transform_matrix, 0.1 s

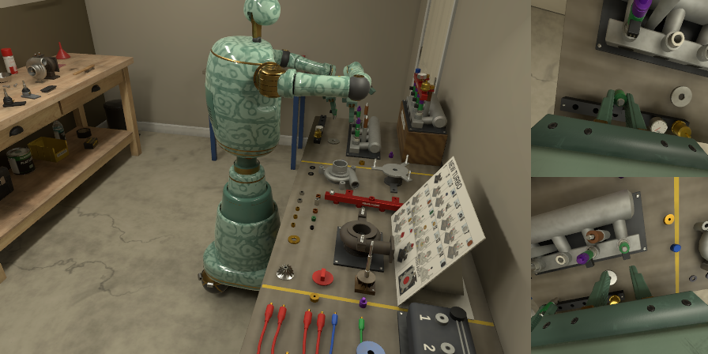R 471 -109 156, 6 -3 -100, -47 -88 0, 35. L 501 137 93, 22 -12 -97, -47 -88 0, 20. Base. Camera -371 -1675 851, 23 83 -50, 96 -27 0
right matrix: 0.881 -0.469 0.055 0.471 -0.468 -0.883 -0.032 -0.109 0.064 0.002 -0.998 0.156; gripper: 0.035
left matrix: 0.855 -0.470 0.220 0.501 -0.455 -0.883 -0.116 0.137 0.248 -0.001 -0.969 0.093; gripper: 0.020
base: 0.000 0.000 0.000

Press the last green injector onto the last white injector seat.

right matrix: 0.883 -0.469 0.007 0.434 -0.469 -0.883 -0.010 -0.134 0.010 0.005 -1.000 0.157
left matrix: 0.853 -0.470 0.227 0.523 -0.454 -0.883 -0.119 0.097 0.256 -0.001 -0.967 0.105; gripper: 0.000
